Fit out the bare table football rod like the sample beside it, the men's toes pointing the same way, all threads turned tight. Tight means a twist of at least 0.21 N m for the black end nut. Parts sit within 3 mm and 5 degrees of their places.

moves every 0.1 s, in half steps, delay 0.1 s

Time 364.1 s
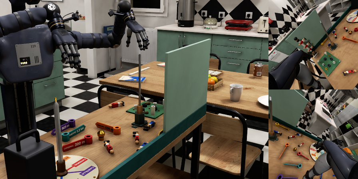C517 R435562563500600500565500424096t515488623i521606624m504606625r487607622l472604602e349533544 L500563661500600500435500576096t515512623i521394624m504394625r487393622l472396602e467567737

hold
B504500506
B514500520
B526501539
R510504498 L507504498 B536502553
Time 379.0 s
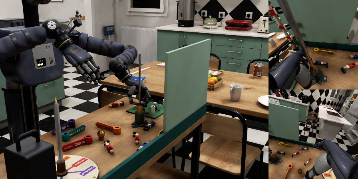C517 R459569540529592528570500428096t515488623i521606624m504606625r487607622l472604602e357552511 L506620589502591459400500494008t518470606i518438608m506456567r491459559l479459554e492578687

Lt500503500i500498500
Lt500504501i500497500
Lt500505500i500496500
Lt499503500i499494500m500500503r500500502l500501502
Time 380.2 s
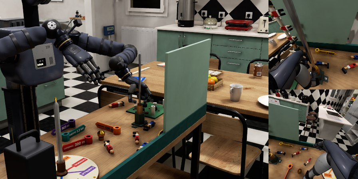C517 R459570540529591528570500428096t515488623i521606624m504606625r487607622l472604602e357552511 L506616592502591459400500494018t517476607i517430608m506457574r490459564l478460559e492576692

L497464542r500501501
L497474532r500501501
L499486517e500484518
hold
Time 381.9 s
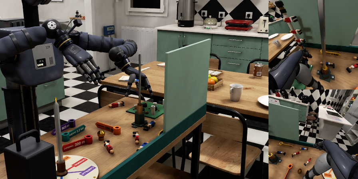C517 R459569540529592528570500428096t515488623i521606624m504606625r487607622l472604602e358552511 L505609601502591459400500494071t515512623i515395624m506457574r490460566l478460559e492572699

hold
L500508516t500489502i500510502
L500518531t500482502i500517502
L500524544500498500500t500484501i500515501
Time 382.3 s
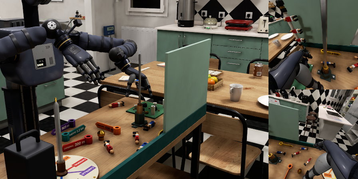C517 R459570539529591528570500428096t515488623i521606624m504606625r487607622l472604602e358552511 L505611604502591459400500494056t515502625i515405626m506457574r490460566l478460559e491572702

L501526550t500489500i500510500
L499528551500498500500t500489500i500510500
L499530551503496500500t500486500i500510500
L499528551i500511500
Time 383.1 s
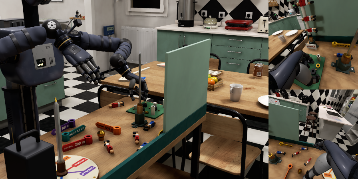C517 R459569540529592528570500428096t515488623i521606624m504606625r487607622l472604602e357552511 L505623626503592460400500490023t515480624i515427625m506457574r490460566l479461559e483573723

L499520536500498500500t500498500i500503500m500500501r500499500
L501512521t500499500i499500500
hold
L500500500i500499500
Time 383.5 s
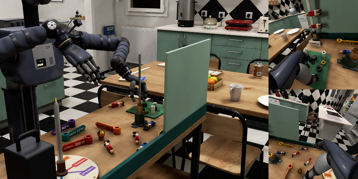C517 R459569540529592528570500428096t515488623i521606624m504606625r487607622l472604602e358552511 L505626631504592460401500490021t515479624i515428626m506457574r490459566l478461559e480572727

Lr500501501
L501502498
L505512494
L510524488
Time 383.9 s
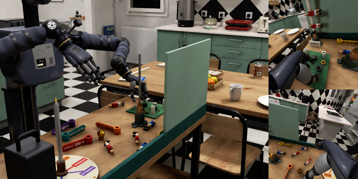C517 R459569540529592528570500428096t515488623i521606624m504606625r487607622l472604602e358552511 L506627630504592460401500490022t515479624i515428626m506457575r490460567l478461559e481573727

L514534483e511510478
L515538481t500496500i500505500
L510532488t500495500i500506500
L502528494i500506500
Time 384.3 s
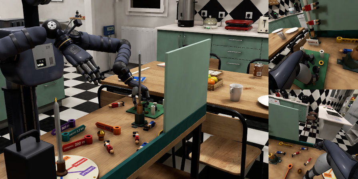C517 R459570540529592528570500428096t515488623i521606624m504606625r487607622l472604602e358552511 L509634627504592460401500490018t515477624i515430626m506457575r490460567l478461559e482575723

L502516501t500496500i500506500
L499506502t500496500i500506500
Lt500499500i500503499
Lt500493498i501508497m500500498r500499498l501499499
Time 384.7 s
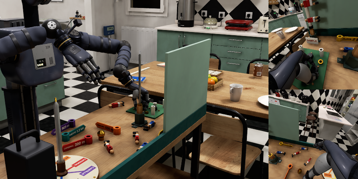C517 R459569540529592528570500428096t515488623i521606624m504606625r487607622l472604602e358552511 L509636627504592460401500489013t515474625i515435626m506457575r490460567l478461559e482577722

L500498500t501488497i502512496m500500497r500500497l501499497
L500482500t501485496i502513496m500500497r500500497
L500462500t501485496i502514496m500500497r500500497l501500497
L501436498m500500497r500500497
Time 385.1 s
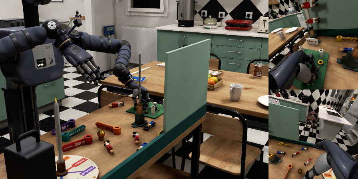C517 R459569540529592528570500428096t515488623i521606624m504606625r487607622l472604602e358552511 L509634627504592460401500490011t515473624i516436625m506456572r490460563l479460556e482576723

L501412496m500500497r500500497l500500498
L500402484t501491498i501508498m500500497r500500497l500500498
L500400474t500495499i500505499m500500497l500499498e518470476
L500400469m500500497r500499498e522466464
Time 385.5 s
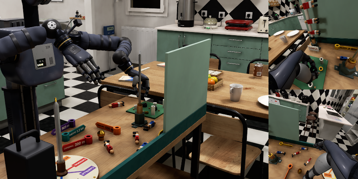C517 R459569540529592528570500428096t515488623i521606624m504606625r487607622l472604602e358552511 L509613624504592460401500490010t515472624i516437625m507456567r490460560l479460553e485570721

L501398467l500499499
L501400467m500499499
L502400466r499499499
L501400464
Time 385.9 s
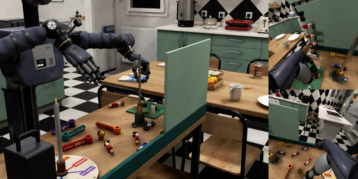C517 R459569540529592528570500428096t515488623i521606624m504606625r487607622l472604602e358552511 L509591616504592460401500490011t515472624i515437626m507456565r490459558l479459552e489563712

L499400463
R500500500 L496402461e516456443
L495404459e513450441
L493404458e509450435
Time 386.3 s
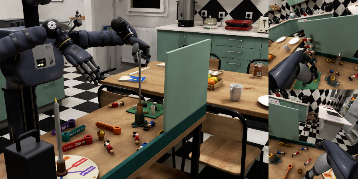C517 R459569540529592528570500428096t515488623i521606624m504606625r487607622l472604602e358552511 L508570608504592460401499490011t515472624i515437626m507455565r490458558l478459552e493554700

L493406455e505450434
L493406452e498436436
L491412454e492430444
L492440460e491448454
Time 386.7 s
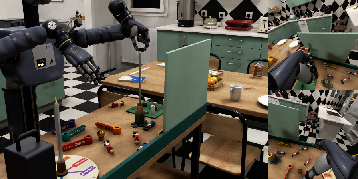C517 R459569540529592528570500428096t515488623i521606624m504606625r487607622l472604602e358552511 L507550598504592461401499490011t515472624i515437626m507455565r490458558l478459552e493541686

L494476464
L498506467
L500520472
L498516483
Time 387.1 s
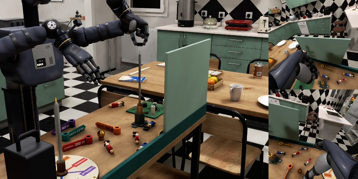C517 R459569540529592528570500428096t515488623i521606624m504606625r487607622l472604602e358552511 L506548592504592461401499490011t515472624i515437626m507455565r490458558l478459552e492538681

hold
L499500502
hold
hold
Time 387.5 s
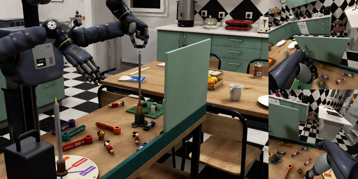C517 R459569540529592528570500428096t515488623i521606624m504606625r487607622l472604602e358552511 L506549590504592460401500490011t515472624i515437626m507455565r490458558l478459552e492539679

hold
L500502497
L501504496
L501504493
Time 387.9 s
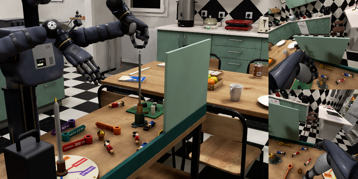C517 R459569540529592528570500428096t515488623i521606624m504606625r487607622l472604602e358552511 L506550590504592460401500490011t515472624i515437626m507455565r490458558l478459552e492539679

L501506493
L501516496
L500526500
L500532500
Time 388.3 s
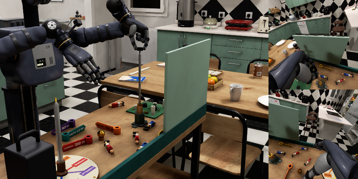C517 R459569540529592528570500428096t515488623i521606624m504606625r487607622l472604602e358552511 L506552589504592461401500490011t515472624i515437626m507455565r490458558l478459552e492540678

L500534500
L500542500
L500558500
L500580500e506536515
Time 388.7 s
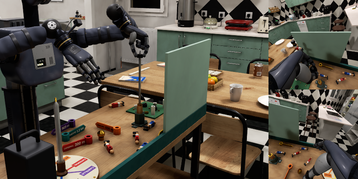C517 R459569540529592528570500428096t515488623i521606624m504606625r487607622l472604602e358552511 L506561589504592460401500490011t515472624i515437626m507455565r490458558l478459552e493544679

L500600500e504540517
L499610502
L500610500
L500608500
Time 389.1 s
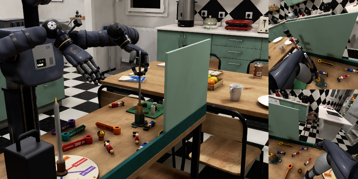C517 R459569540529592528570500428096t515488623i521606624m504606625r487607622l472604602e358552511 L506582589504592460401500490011t515472624i515437626m507455565r490458558l478459552e494554682

L500608500e500548510
L500602500e498542506
L500592500e496542502
L499568502e496534502
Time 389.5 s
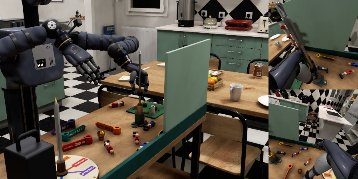C517 R459569540529592528570500428096t515488623i521606624m504606625r487607622l472604602e358552511 L506605589504592461401500490011t515472624i515437626m507455565r490458558l478459552e494564684

L497544500e497522500
L500520500e498510499
Le500500497
hold
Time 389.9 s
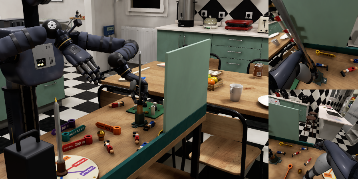C517 R459570540529592528570500428096t515488623i521606624m504606625r487607622l472604602e358552511 L506613589504592460401500490011t515472624i515437626m507455565r490458558l478459552e494569685

hold
Lt501496499i501504499
Lt500499500i500501500
Lt500501500i500499500
Lt500502500i500498500
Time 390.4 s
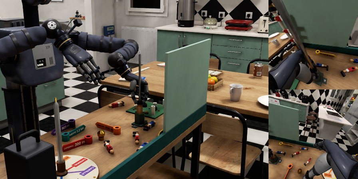C517 R459569540529592528570500428096t515488623i521606624m504606625r487607622l472604602e358552511 L506613589504592460401500489012t515473624i515436626m507455565r490458558l478459552e494569685

Lt500503500i500497500
Lt500504500i500496500
Lt500504500i500493500m500501503r500500502l500501502
Lm500501504l501502503
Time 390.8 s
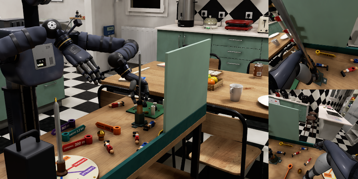C517 R459569540529592528570500428096t515488623i521606624m504606625r487607622l472604602e358552511 L506613589504592460401500489018t515477624i515432626m507455565r490458558l478459552e494569685

Lm500500506r500501506l500501505
Lm500500506
L499498502r500501505l500500503
L498486512r500500502
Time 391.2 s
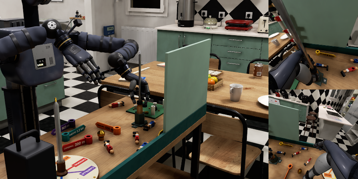C517 R459569540529592528570500428096t515488623i521606624m504606625r487607622l472604602e358552511 L506613589504592460401500490021t515478624i515428626m507456573r490460564l478461558e494569685

L497474526r500500501l501500501
L494462545r500500501l501500501
L493462562500504500500t500497500i499504500
L494484576500516500500t500496500i500505499
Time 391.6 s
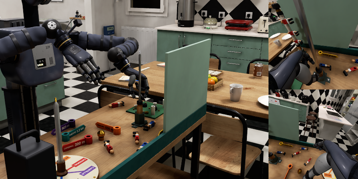C517 R459569540529591528570500428096t515488623i521606624m504606625r487607622l472604602e358552511 L505607595504592460401500490022t515478624i515428626m507456574r490460566l479461559e494567690

L494510583500526500500t500497500i500503499
L494532586500532500500t500496499i500505499r500500499
L494544586500538500500t500501500i500499500r501500500
L494550586500540500500t500496500i500503500r500500499
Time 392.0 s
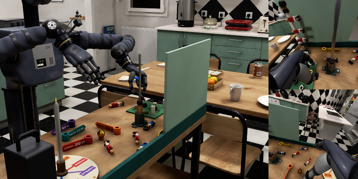C517 R459569540529591528570500428096t515488623i521606624m504606625r487607622l472604602e358552511 L503612616495592461401500514014t515474624i515433625m507456574r490460566l479461559e486566719

L492548585500540500500t500501501i500498501r500500501
L494548583500538500500r499500500
L495546579500536500500
L496536561500530500500
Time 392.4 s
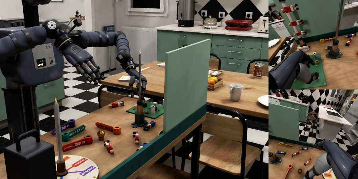C517 R459569540529591528570500428096t515488623i521606624m504606625r487607622l472604602e358552511 L502621632485592463407500538015t515474625i515431626m507456574r490460566l479461559e476564736

L498524543500520500500
L498512522500510500500r501500500
hold
hold
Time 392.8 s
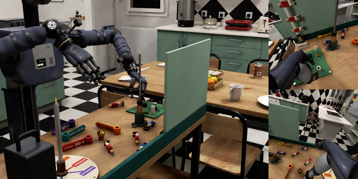C517 R459569540529592528570500428096t515488623i521606624m504606625r487607622l472604602e358552511 L501625640481592465413500549016t515475625i515431626m507456574r490460566l479461559e468562744

hold
hold
L502512491
L501526483
L502536478
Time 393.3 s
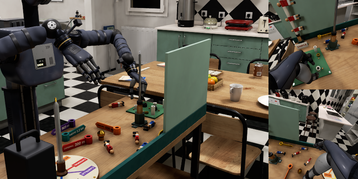C517 R459569540529592528570500428096t515488623i521606624m504606625r487607622l472604602e358552511 L501627638481592465413500549016t515475625i515431626m507456574r490460566l479461559e469562743

L501538477t500495500i500505500
L501534486t500494500i500506500
L499528494t500494500i500506500
L498514499t500494500i500507500
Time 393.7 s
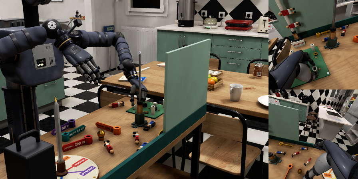C517 R459569540529592528570500428096t515488623i521606624m504606625r487607622l472604602e358552511 L502635635481592466413500549009t515470625i515436626m507456574r490460566l479461559e473566739

Lt500495500i501507500
L500500500t500496498i501505498
Lt501491496i502509496m500500498r500500498l500500498
Lt501485495i502514495m500500497r500500497
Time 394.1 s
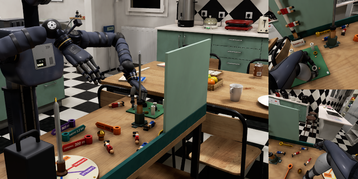C517 R459569540529592528570500428096t515488623i521606624m504606625r487607622l472604602e358552511 L502636635481592466413500549006t515468624i516439625m507456573r491460566l479461559e473566738

Lt501485495i502514495m500500497l501500497
L500490500m500500497r500500497
L500472500m500500497r500500497l501500498
L501448496m500500497l500500498e498480506
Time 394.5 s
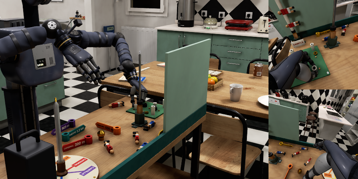C517 R459569540529592528570500428096t515488623i521606624m504606625r487607622l472604602e358552511 L502634635481592465413500549005t515468624i516439625m507456570r491460562l480461556e473566739

L503424484m500500497r499500497l500500498
L501408470
L502404460m500500497r500499497l500499498
L504404454
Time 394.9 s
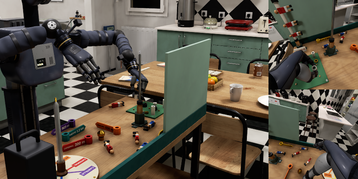C517 R459569540529592528570500428096t515488623i521606624m504606625r487607622l472604602e358552511 L502615629481592465413500549005t515468624i516439625m507456566r490460559l479460553e475562737

L505402453m500500497r500499498l500499498
L504402454
Re500502500 L504402454e533474454
L506404455t502486496m500499499r500499499l500499499
